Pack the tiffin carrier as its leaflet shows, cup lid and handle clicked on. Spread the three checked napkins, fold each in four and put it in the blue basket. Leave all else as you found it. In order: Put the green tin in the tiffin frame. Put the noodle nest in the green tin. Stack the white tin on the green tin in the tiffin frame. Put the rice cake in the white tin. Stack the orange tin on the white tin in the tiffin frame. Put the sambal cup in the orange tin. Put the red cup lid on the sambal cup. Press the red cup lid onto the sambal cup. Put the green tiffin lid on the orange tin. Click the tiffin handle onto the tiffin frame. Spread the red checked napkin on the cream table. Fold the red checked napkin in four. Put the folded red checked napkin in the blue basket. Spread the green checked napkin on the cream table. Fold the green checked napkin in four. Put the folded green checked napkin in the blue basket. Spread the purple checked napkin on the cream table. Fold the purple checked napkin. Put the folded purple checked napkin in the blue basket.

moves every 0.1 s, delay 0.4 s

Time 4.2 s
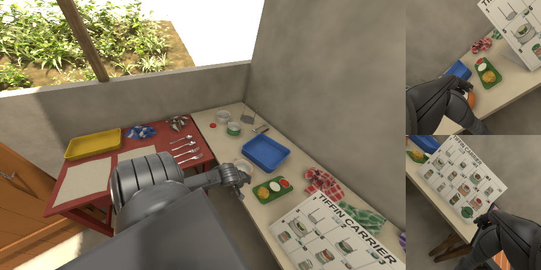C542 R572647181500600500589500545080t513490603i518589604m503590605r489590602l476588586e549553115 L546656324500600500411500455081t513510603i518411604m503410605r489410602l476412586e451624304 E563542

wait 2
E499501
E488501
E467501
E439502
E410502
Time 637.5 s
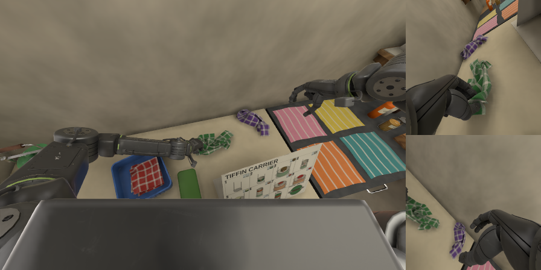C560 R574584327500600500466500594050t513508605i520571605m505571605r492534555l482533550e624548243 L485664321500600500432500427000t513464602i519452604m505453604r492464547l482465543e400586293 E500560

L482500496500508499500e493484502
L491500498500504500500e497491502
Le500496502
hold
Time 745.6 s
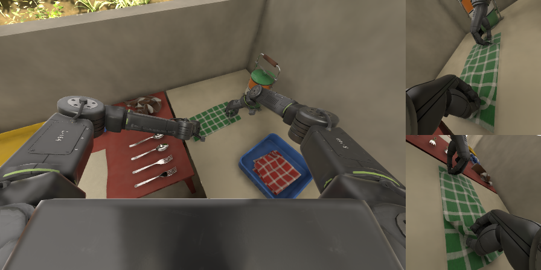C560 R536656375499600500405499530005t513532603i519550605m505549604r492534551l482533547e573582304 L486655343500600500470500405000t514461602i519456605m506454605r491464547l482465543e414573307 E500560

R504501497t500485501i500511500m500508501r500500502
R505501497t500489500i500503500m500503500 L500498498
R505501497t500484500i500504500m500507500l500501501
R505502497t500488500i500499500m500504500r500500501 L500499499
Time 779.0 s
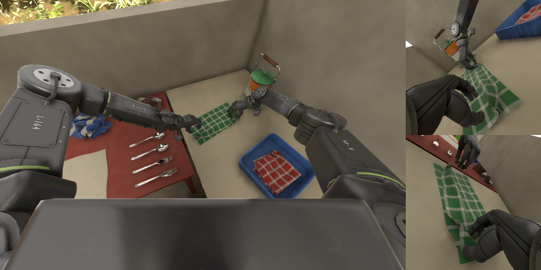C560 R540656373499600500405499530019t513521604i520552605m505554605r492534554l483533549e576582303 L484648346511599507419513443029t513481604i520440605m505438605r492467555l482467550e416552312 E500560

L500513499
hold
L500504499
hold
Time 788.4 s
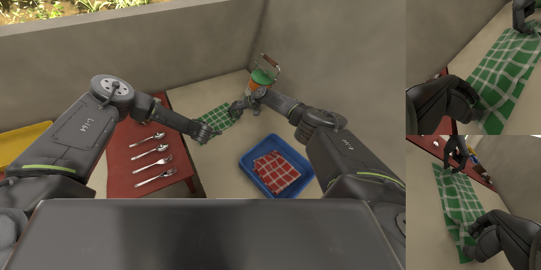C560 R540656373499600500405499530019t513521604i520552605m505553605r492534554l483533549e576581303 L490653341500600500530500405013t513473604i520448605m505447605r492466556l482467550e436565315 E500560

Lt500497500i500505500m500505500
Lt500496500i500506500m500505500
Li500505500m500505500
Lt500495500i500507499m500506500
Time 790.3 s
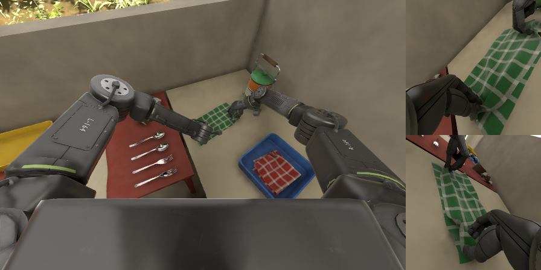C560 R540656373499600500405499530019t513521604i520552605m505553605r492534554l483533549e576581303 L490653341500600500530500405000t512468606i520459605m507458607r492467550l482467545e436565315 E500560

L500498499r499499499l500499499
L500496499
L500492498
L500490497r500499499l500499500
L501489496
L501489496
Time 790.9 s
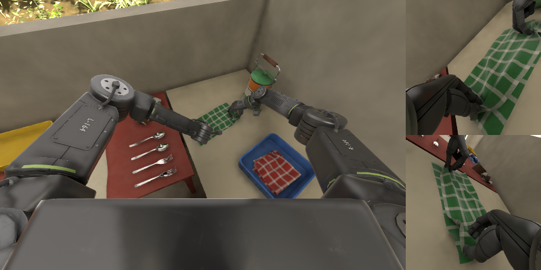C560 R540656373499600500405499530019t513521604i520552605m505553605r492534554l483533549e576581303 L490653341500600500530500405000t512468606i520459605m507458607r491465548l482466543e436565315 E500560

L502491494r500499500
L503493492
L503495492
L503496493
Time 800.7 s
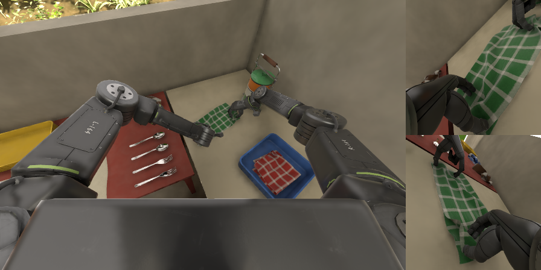C560 R540656373499600500405499530019t513521604i520553605m505554605r492534554l483533549e576581303 L491656339500600499534499406059t513495604i520424605m505424605r492466555l482467550e437568314 E500560

Li500501500
hold
Lm500500501
hold
Lm500501501
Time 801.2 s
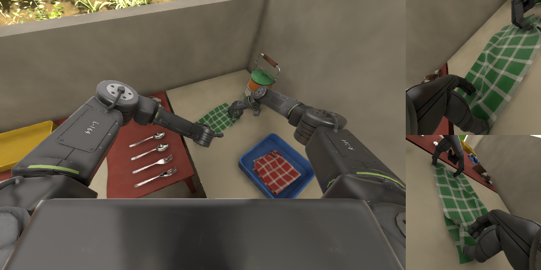C560 R540656373499600500405499530019t513521604i520553605m505554605r492534554l483533549e576581303 L491656338500600499534499406060t513496604i520425605m505423605r492466555l482467550e437568314 E500560

hold
R500501499500500498500t500498501i500502500m500502500r500500501
Rt500496501i500506500m500506500 Lm500501501
Rt500495501i500509500m500508500l500500501 Lm501502501
Rt500498500i500505500m500504500
R500501498t500493500i500509500m500507500
R501500498t500495500i500506500m500504500 Lm500502500
R503500497t500489500i500511500m500509500
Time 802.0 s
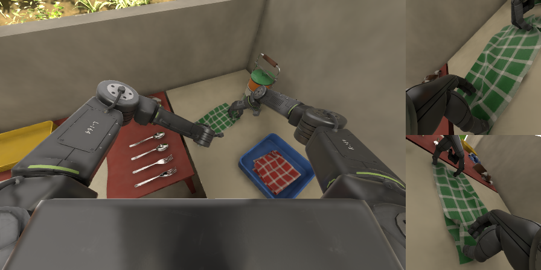C560 R540656373500600500405500530023t513521604i520555605m505557605r492534555l483533549e576581303 L491656338500600500534500406059t513496604i520425605m505424605r492466555l482467550e437568314 E500560

R503501497t500493500i500507500m500505500 Lm500503500
R503501497t500489500i499510500m500509500
R503501497
R503500497t500490500i500509500m500509500
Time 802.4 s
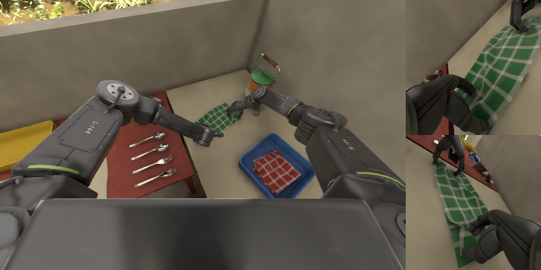C560 R540656373500600500405500530034t513516604i520563605m505563605r492534555l482533550e577581303 L491656338500600500534500406059t513496604i520425605m505424605r492466555l482467550e437568314 E500560

R502500498
R501501498t500499501
Rt500504500i500501500m500502501
Rt500505500i500499500m500501501
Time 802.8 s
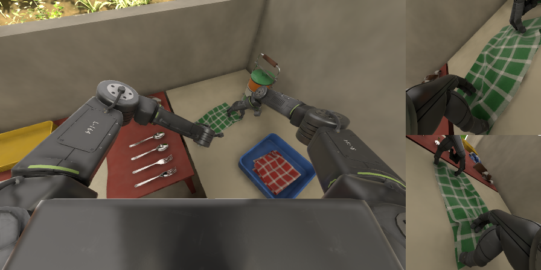C560 R542656373500600500405500530053t513506604i519572605m505571605r492534555l482533550e578581302 L491656338500600500534500406059t513496604i520425605m505425605r492466555l482467550e437568314 E500560

R499500499t500504500i500498500m500500501 Lm501503501
R499500499499499499500t500505500i500496500m500497500
Rt500512500i500492501m500492500r500500498l500500498
Rt501518498i500489500m500489499
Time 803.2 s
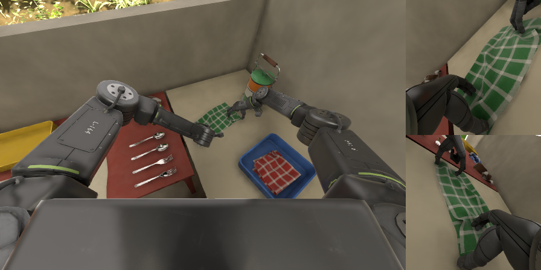C560 R542657373500600501405500530058t513506604i520577605m505576605r492534555l482533550e578581302 L491656338500600500534500406059t513496604i520425605m505425605r492466555l482467550e437568314 E500560

Rt501516498i500489500m500489499r499500498
Rt500508498i500491499r499500498l501500498
Rt500502500i500493499m500495500r500500498
Rt500498501i500495500r500500498l501500498 Lm499501500
Rt500497501i500497500m500498501r500500498l500500498
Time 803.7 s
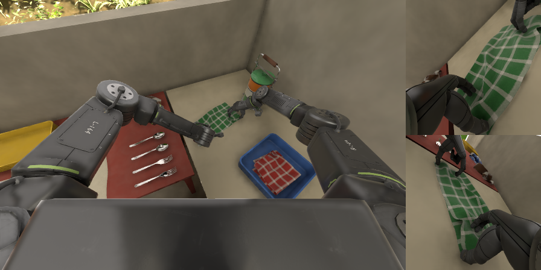C560 R542656373500600500404500529032t513522603i520567605m505565604r492534553l482533548e577581303 L491656338500600500534500406058t513496604i520425605m506426605r492466555l482467550e438568314 E500560

Rr500501498
Ri500498500r500501499l500501499
Rt500498500r500500501l500501501
R500498498r500500502l500500502 L499499499
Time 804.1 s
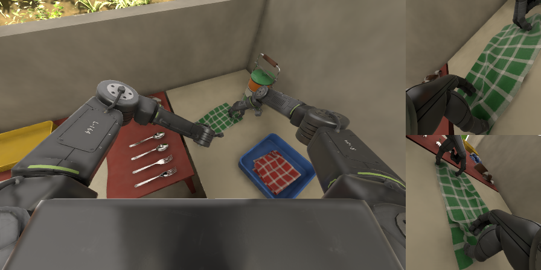C560 R542656373501600500404501529026t513522604i520562605m505561604r492534550l483533546e577581303 L491656338500600500534500406058t513496604i520425605m505426605r492466555l482467550e437568314 E500560

R500491498i500499500r500499502e499492500 L499492499e500492500
R500481499r500500502l500499502e499483500 L499482499e499483500
R499473499e499475501 L499473499e499475500
R499471498t500492501i500506501m500507501r500500502e499474501 L499472498m500499500e499474500
R499475498t500487501i500511501m500511501l500500501e497477501 L499476498e501477500
R499484498i500510500m500510500r500500502l500500501e494484501 L499485499e502484499
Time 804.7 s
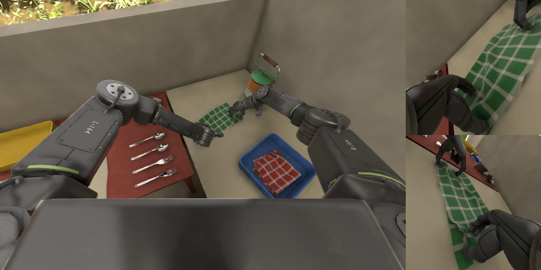C560 R542656372501600500404501529028t513520604i520560605m505560605r492534552l482533547e578580302 L491656338500600499534499406058t513496604i520425605m505427605r492466555l482467550e437567314 E500560

R499492499l500500502e492492501
hold
hold
Rr500499501
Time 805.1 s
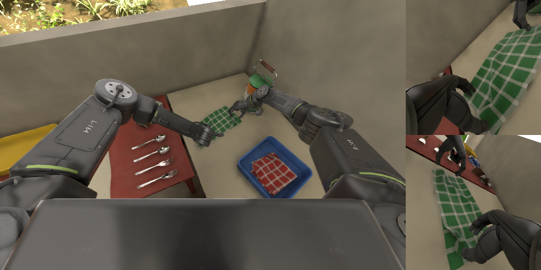C560 R542655372501600500404501529044t513511605i520568606m505568606r492534554l482533549e578579302 L491655338500600499534499406058t513496604i520425605m505426605r492466555l482467550e437567314 E500560

hold
hold
R494497494501497500500t500501500 L498497500501506500500t500495500i500505500m500504500
R489495490501493500500t500506500i500497500m500497500r500500499l501500499 L496496502501512500500t500494500i500506500m500505500
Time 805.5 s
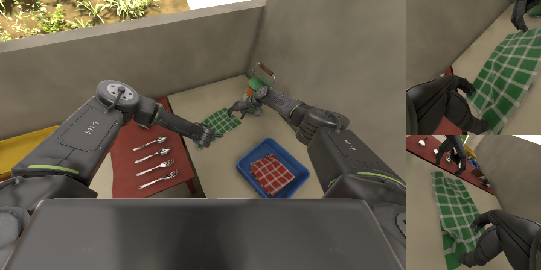C560 R542657372501600500404501529052t513507605i520572605m505572605r492534556l482533550e577581302 L491657338500600499534499406058t513496604i520425605m505426605r492466555l482467550e437568314 E500560

R485493486500489500500t500502500i500498500m500498500l501500500 L495495503500517500500e484494500
R484492485500488501500t500504500i500497500m500498500 L494495503500519500500t500495500e478498498
R484492485500488501500t500511499i500494500m500494499r500501498l500500498 L494495503500519500500t500499500
R485492485500488501500t499500500i500499500m500499500r500500501l499500500 L494495503501519499500
R485492485500488500500r500500501l500500501 L495495503501519499500e479496497
R484492485500488500500t500494500l500500501 L495494503501519500500e478497496
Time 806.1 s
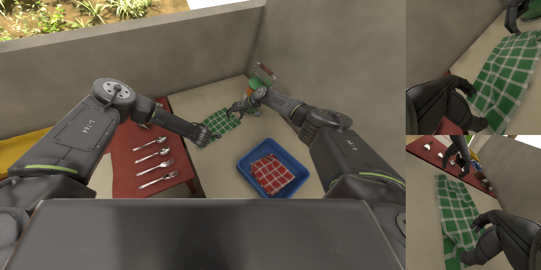C560 R539655370501600500402501521047t513510605i520570605m505570605r492533555l482533550e579580302 L490656339500600499521499402048t513491604i520431605m505430605r492466555l482467550e433566314 E500560

R484492485500488501500t500497500 L495494503500519500500e478498495
R484492485500488501500 L494495503500519500500e477499494
R484493485500488501500 L494495503500519500500e479500494
R483493485500488500500 L494496503501519499500
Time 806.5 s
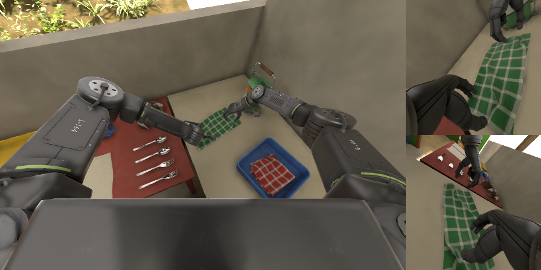C560 R534653365500600500400500508043t512512605i520568605m505568605r492534555l482533550e580579302 L488654340500600500499500400047t513490604i520431605m505431605r492466555l482467550e426565313 E500560

R481497483500487500500 L495498506501518499500
R478500481500486500500 L496501508500518499500
R476503479500486501500 L497503510500518500500e493497498
R475504478499486500500 L497504510500518500500e495501498
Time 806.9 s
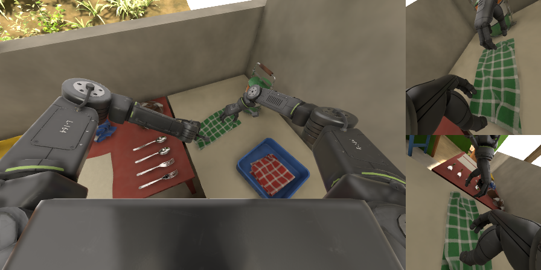C560 R529651361499600501400499494045t512510605i520568605m505569605r492534556l482533550e580579302 L487653342500600500477500403047t513490604i520431605m505431605r492466555l482467550e419565311 E500560

R474505477499486500500 L497505511500518500500e497500499
R474505477500486500500 L497505510500518500500e501497501
R475505478500486500500 L497505511500518500500e505493503
R474504478500486500500 L498504511500518500500e509491505
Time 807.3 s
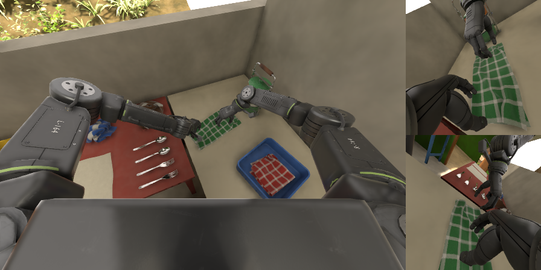C560 R522651355499600501402499478045t512510605i520568605m505569605r492534556l482533550e578579303 L485653345500600500457500410047t513490604i520431605m505431605r492466555l482467550e416564310 E500560

R475504478500486500500 L498505511500518500500e513490506
R475505478500486500500 L498505510500518499500e516490507
R475505478500486500500 L498504511501518499500
R475505478500486500500 L498504510500517500500
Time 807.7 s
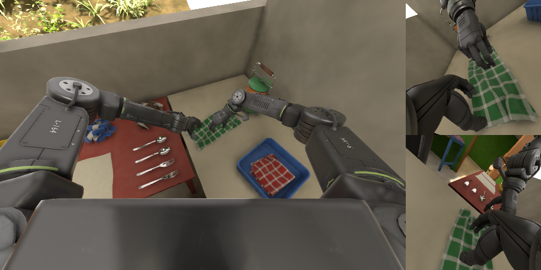C560 R513653347499600500407499462045t512510605i520568605m505569605r492534556l482533550e574581304 L485655348500600500439500421047t513490604i520431605m505431605r492466555l482467550e417562311 E500560

R478507481500490500500 L498505507500512500500
R483510485 L499506503
R486513488e487506500 L500508500
R488513490 L500508499
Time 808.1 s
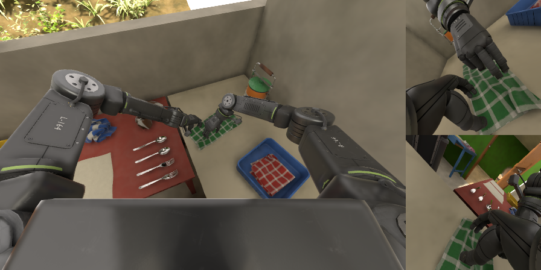C560 R505655340499600500415499448045t512510605i520568605m505569605r492534556l482533550e568582305 L484657352501600500424501436047t513490604i520431605m505431605r492466555l482467550e422559313 E500560

R492509493
hold
R499501498
hold
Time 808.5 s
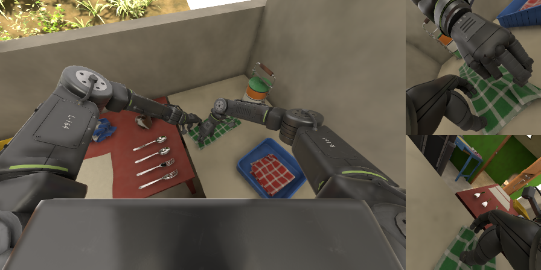C560 R499659336499600500419499442045t512510605i520568605m505569605r492534556l482533550e564584305 L484660354501600500419500442047t513490604i520431605m505431605r492466555l482467550e424560313 E500560

hold
hold
hold
R500500500 L500499498
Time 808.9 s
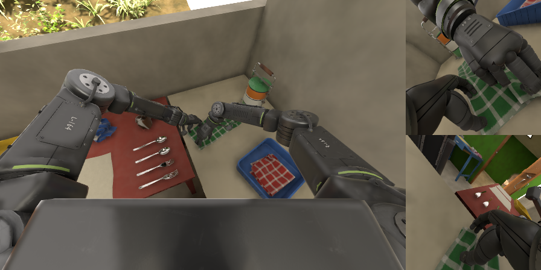C560 R497661335499600500418499442045t512510605i520568605m505569605r492534556l482533550e563585305 L484661354501600500419500442047t513490604i520431605m505431605r492466555l482467550e424561313 E500560

R500500501
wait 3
R501503499 L500504499
R501507498 L499508499
R500511498 L499511500
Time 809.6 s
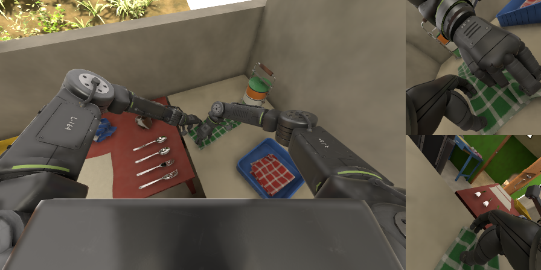C560 R497661335499600500418499442045t512510605i520568605m505569605r492534556l482533550e563585305 L484661354501600500419500442047t513490604i520431605m505431605r492466555l482467550e424561313 E500560

R500512498 L498511500501500501500
R500511499 L499511500
R500510498500499500500 L499511500
R500507498 L499508500
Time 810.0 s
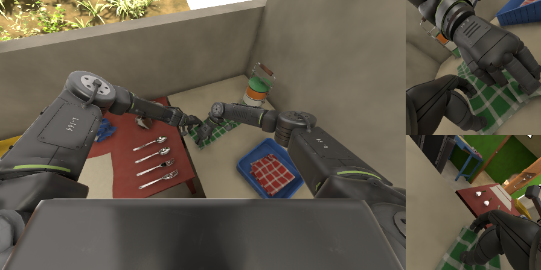C560 R497663335499600500418499442045t512510605i520568605m505569605r492534556l482533550e562587305 L484663354501600500419500442047t513490604i520431605m505431605r492466555l482467550e424563313 E500560

hold
R500501499500500500500
hold
R500499499
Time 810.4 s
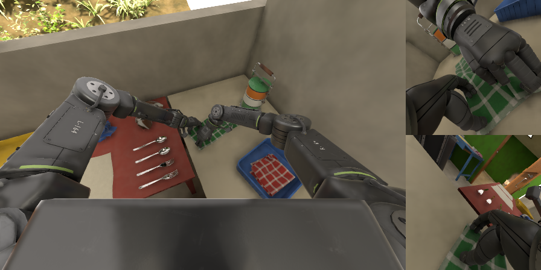C560 R497667335499600500419499442045t512510605i520568605m505569605r492534556l482533550e560589304 L483667354500600500419500442047t513490604i520431605m505431605r492466555l482467550e425566313 E500560

hold
R500500499 L500500499
R501502499 L500502499
R500504499 L500504499
R500504499 L500504498
L500504499
R501503499 L500503499
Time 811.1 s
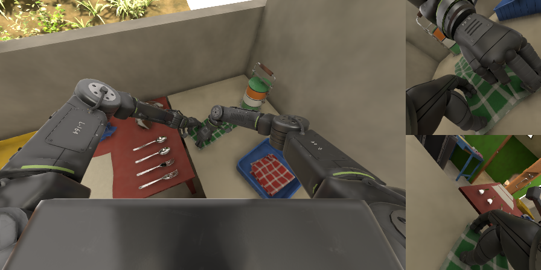C560 R497667335499600499419499442045t512510605i520568605m505569605r492534556l482533550e559589304 L483667354500600501419500442047t513490604i520431605m505431605r492466555l482467550e425567312 E500560

hold
R501502499i500501500
Rm500501501 L500502499m501500500
hold
